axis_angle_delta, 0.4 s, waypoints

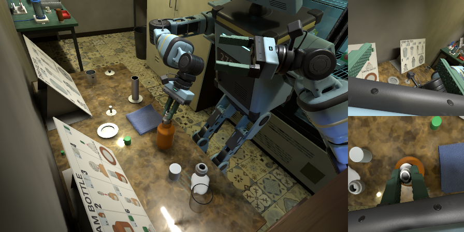R 480 92 999, 41 11 -90, 27 -96 0, 17. L 434 240 1319, 76 -65 -7, -64 -76 14, 110. Base. Camera 777 592 1524, -40 -62 -67, -88 46 11

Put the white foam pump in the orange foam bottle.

right position: 0.0 0.0 -1.8; gripper: 1.5
